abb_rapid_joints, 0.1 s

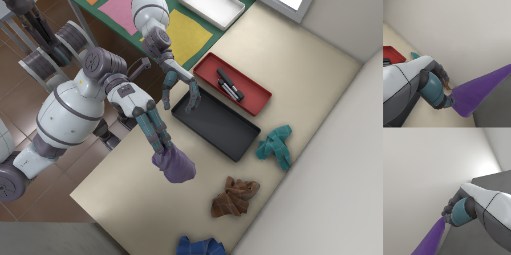R joints 44 26 -57 131 -46 -95 59, 621 -70 454, 82 -27 -50, 48 -16 86, 0, tips 20 50 153, 31 62 155, 6 62 154. L joints -7 38 -22 130 -13 -26 123, 507 102 214, 49 -84 -25, -86 -50 1, 50, tips 21 -23 153, 29 -94 155, 6 -94 154. Torso joints 569. Base. Camera 784 -165 1047, -21 27 -94, 78 63 0
T_ROB_R: MoveAbsJ [44.3,26.1,-56.7,131.4,-46.2,-94.6,58.8], vmax, fine, tool0;
T_ROB_R: g_MoveTo 0.0;
T_ROB_R: Set_thumb [19.5,50.3,153.4];
T_ROB_R: Set_index [31.2,62.4,154.9];
T_ROB_R: Set_middle [6.2,61.5,154.2];
T_ROB_L: MoveAbsJ [-7.4,38.2,-22.0,129.5,-12.5,-25.8,122.7], vmax, fine, tool0;
T_ROB_L: g_MoveTo 50.4;
T_ROB_L: Set_thumb [21.4,-22.8,153.4];
T_ROB_L: Set_index [29.5,-93.7,154.6];
T_ROB_L: Set_middle [5.8,-93.6,154.3];
Set_torso [569.1];
Set_base [0.0,0.0,0.0];

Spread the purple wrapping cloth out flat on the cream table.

T_ROB_R: MoveAbsJ [44.9,20.4,-56.9,126.9,-53.1,-100.8,55.6], vmax, fine, tool0;
T_ROB_R: Set_thumb [22.9,69.4,146.7];
T_ROB_R: Set_index [29.1,48.6,149.4];
T_ROB_R: Set_middle [5.8,56.8,151.7];
T_ROB_L: g_MoveTo 50.7;
T_ROB_L: Set_thumb [21.7,-22.0,153.3];
T_ROB_L: Set_index [29.4,-93.9,154.6];
T_ROB_L: Set_middle [5.5,-93.1,154.3];
Set_base [0.0,0.1,0.0];
